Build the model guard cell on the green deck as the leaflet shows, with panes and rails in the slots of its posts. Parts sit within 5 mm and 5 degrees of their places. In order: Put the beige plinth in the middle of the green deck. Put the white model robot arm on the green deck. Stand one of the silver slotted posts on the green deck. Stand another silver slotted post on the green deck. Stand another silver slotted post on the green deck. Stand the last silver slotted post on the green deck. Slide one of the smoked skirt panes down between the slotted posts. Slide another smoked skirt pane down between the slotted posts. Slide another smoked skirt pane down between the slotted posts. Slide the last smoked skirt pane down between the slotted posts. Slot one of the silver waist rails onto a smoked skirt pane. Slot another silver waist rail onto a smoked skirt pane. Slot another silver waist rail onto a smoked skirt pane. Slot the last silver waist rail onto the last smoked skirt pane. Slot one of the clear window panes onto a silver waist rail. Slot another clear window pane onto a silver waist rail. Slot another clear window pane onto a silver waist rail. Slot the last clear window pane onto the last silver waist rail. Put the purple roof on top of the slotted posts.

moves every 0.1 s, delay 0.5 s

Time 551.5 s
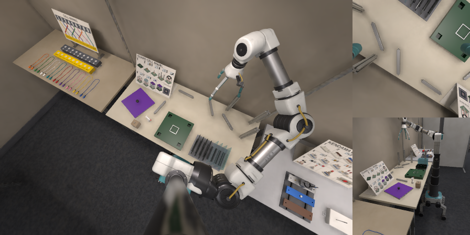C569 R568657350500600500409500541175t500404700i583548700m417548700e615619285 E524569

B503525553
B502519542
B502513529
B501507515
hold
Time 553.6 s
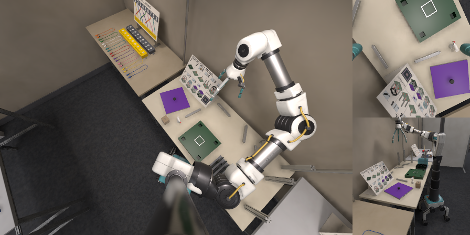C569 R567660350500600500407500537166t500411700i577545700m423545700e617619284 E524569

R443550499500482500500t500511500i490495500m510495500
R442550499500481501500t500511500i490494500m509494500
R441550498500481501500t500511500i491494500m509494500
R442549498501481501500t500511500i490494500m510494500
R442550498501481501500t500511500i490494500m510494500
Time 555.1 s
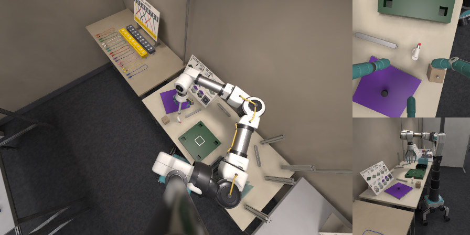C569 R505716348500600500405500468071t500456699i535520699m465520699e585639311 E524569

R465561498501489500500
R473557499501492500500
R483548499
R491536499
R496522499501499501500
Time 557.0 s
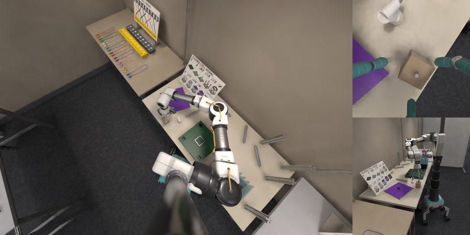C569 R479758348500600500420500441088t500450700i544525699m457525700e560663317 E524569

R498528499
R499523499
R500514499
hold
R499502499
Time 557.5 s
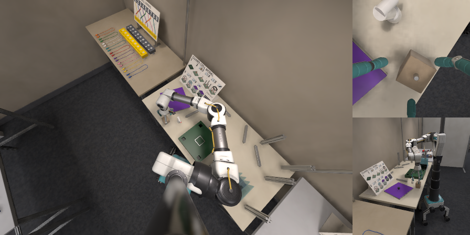C569 R478766348501600500420500440088t500450700i544525699m457525700e557667317 E524569

hold
hold
hold
Rt500512500i490494500m511494500
hold
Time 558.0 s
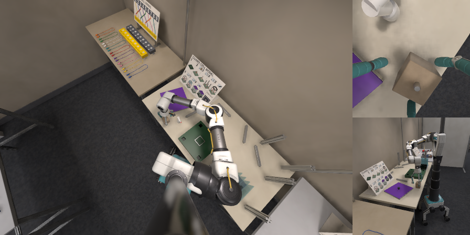C569 R478771348500600500420501441088t500450700i544525699m457525700e556671316 E524569

Rt500511500i490494500m510494500
Rt500510500i491495500m508495500
Rt500509500i491495500m507496500
Rt500509500i490495500m511494499
Rt500507500i489496499m513495498
Ri486497498m514496498
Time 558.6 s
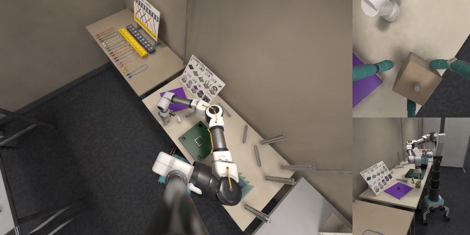C569 R478771348500600500420500441065t500462700i535520699m467519700e556671316 E524569

Rt500506499i485499497m515498497
Rt500508498i484500497m516500497
Rt500510498i483501498m517501498
hold
hold
hold
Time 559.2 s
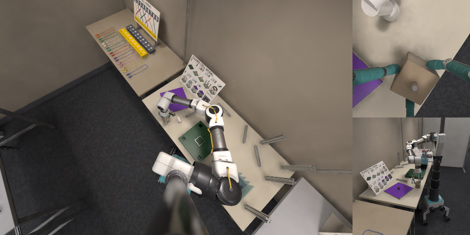C569 R478771348500600500420500441053t500473700i532517700m468516700e556671316 E524569

R499492499
R500483499
R504469497
R509460493
R521454487499500500500
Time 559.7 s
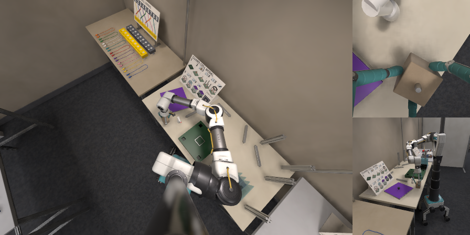C569 R478770348500600500420500441053t500478699i532522701m468521701e556671316 E524569

R532453479
R543458472498499500500
R551466468498499500500
R555474464497499500500
R558481463
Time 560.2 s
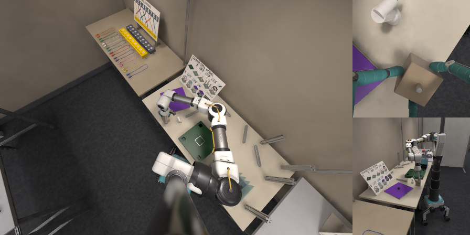C569 R480760346500600500420500440053t500479699i532522701m468522701e561664317 E524569

R558485462497500500500
R558487462497500500500
R558488462497499500500
R558488462497499500500
R558489462e557488461
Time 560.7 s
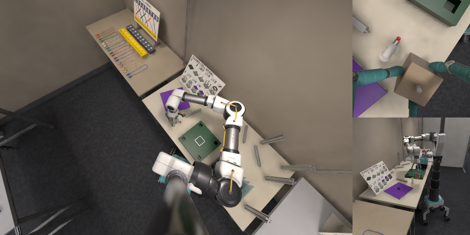C569 R502746333500600498420499440053t500479699i532522701m468522701e584655312 E524569

R558490462497500499500
R558493462497500499500
R558498462497499500500
R556508464497499500500
R552519466
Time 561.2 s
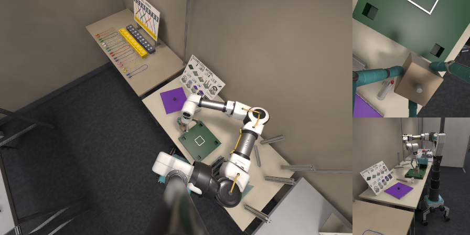C569 R523742319499600495421496439053t500479699i532522701m468522701e607651300 E524569

R540531473e530513459
R527539481
R514537489
R505531495
R500518498
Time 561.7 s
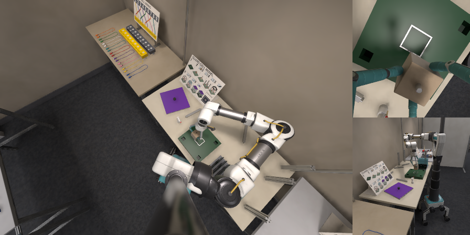C569 R548744304498600492421494439053t500479699i532522701m468522701e627650280 E524569

R499509499
hold
hold
hold
hold
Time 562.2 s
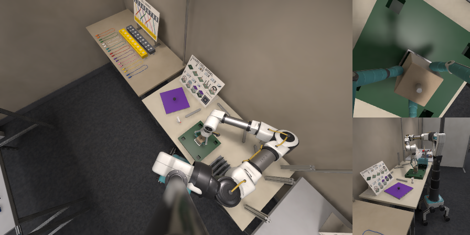C569 R553757300499600492421494439053t500479699i532522701m468522701e631657274 E524569

hold
R498499500
R497499500
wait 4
R499498500498500501500
R499499501498500502500
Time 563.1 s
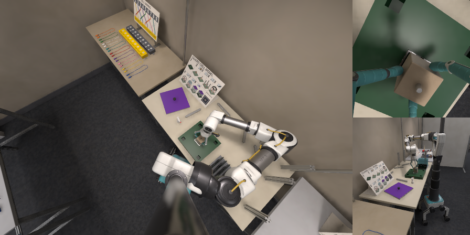C569 R553758300499600492421494439053t500479699i532522701m468522701e631657275 E524569

R499499501497500502500
R499500501497500502500
R499501500498500502500
R499502500
R499502500
hold
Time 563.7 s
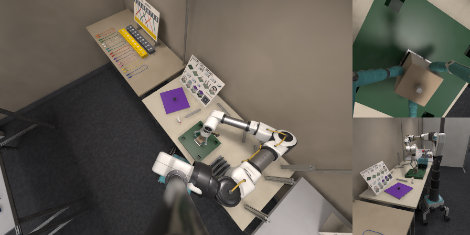C569 R553758300498599490421492439053t500479699i532522701m468522701e631658274 E524569

R499501502
R499500503
R499501502501500499500
R498502500503500499500
R498503497505500499500
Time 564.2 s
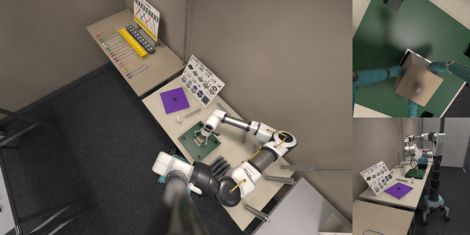C569 R553759301496599488421489439053t500479699i532522701m468522701e631659274 E524569

R498503495506500499500
R498502495506500499500
R498502495505500499500
hold
hold
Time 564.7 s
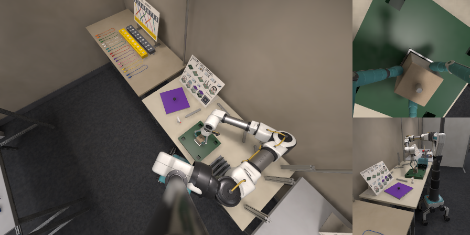C569 R553760301496599490421491439053t500479699i532522701m468522701e631659274 E524569

hold
hold
hold
hold
Rt500498500i492498499m509498499
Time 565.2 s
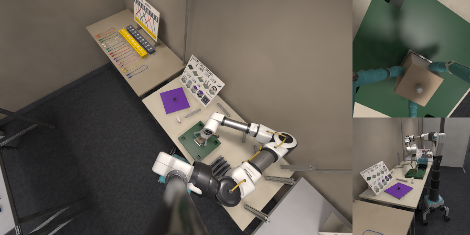C569 R553761301497600496421496438053t500479699i532522701m468522701e632659272 E524569

R499497500t500501500i500500501m500500501
R499493500t500499500i501501500m499501500
R499488500t500499500i501501500m499501500
R498480499t500497500i501501499m499501499e504487496
R498473499t500497500i502501500m498501500e506483494
R498471499t500487500i506502499m494502499e504482495
R499474500500500500500t500480500i510504499m490504499
R499483499t500480500i511504498m490504498
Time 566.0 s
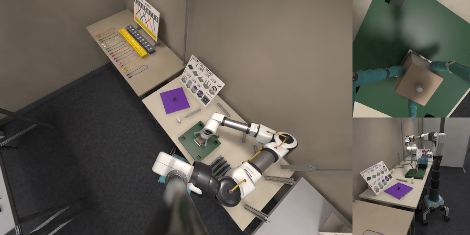C569 R553760301497600496421496438057t500478699i534523702m466523702e632659272 E524569

Ri506501499m495501499
Ri501499499m500499499
Ri497497500m502498500
Ri496497500m503498500
Ri496498500
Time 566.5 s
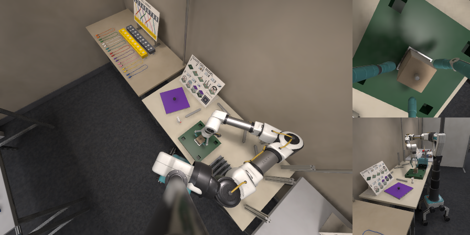C569 R553750300497600497421496438084t500457699i544527700m457526700e633652271 E524569

R495499503500502500500t500498500i499500500m499500500
R488499510500504500500i501501500m499500500
R479499519500508499500t500498500
R469500528500512499500i501500500
R461500535501515499500
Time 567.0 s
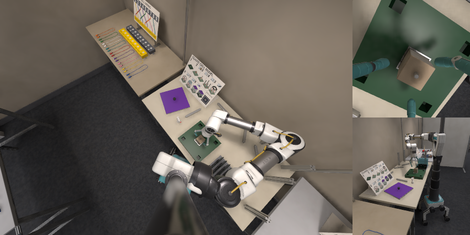C569 R553749300497600496421496438084t500453699i542524700m458525700e633652271 E524569

R455500540501517499500e462506545
R452500543501519499500e459505545
R451500545501520499500
R450501545501520499500
R450501545501520499500
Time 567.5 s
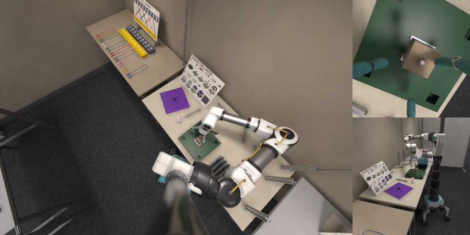C569 R545749308497600497415496448086t500450699i543525699m457525700e626654281 E524569

R450502545502520499500
R450503545502520499500
R453505543502519499500
R458508538501517499500
R466510531501513499500
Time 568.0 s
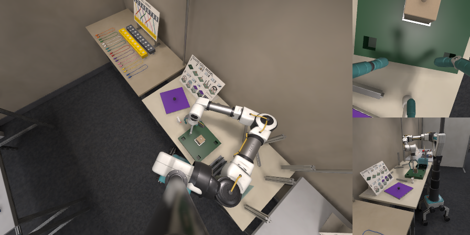C569 R527750326499600497404498472086t500450699i543525699m457525700e608656299 E524569

R475511522502510500500
R484510513502506500500
hold
hold
hold
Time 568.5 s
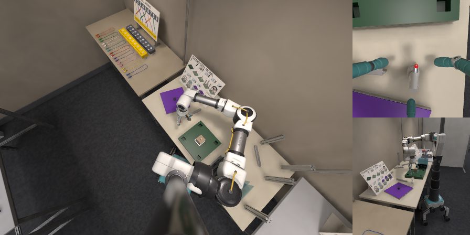C569 R509753343500600498400500498086t500450699i543525699m457525700e590660310 E524569

hold
R498510500500501500500t500503500i497499500m502499500
R498521501500502500500t500505500i496498500m504498500
R498536501t500505500i496498500
R498545501t500505500i496497500m504498500e491524499
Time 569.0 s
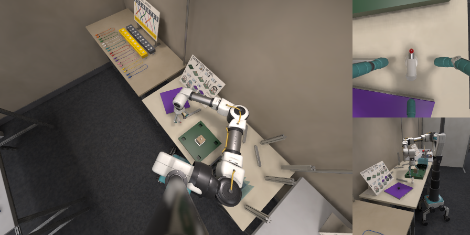C569 R506755346500600500400500502086t500450699i543525699m457525700e586662311 E524569

R498548500t500505500i496497500m504497500e491525498
R499545499t500505500i496497500m504497500
R499537499t500505500i496498500m504497500
R499528499t500505500i495498500m505498500
R499516499t500505500i495498500m505498500
Rt500505500i496497500m505498500
